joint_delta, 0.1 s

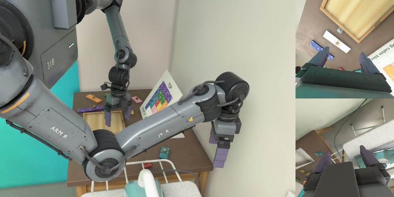R joints 29 -13 -26 83 5 -115 24, 526 5 275, 0 0 -100, 0 -100 0, 94. L joints 41 85 -101 130 -37 -33 73, 165 342 116, 0 -8 -100, 69 72 -6, 94. Torso joints 786. Base. Camera 355 -618 782, -6 87 -49, 99 10 6

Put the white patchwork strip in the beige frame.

L584454388510505452443500 B500500500
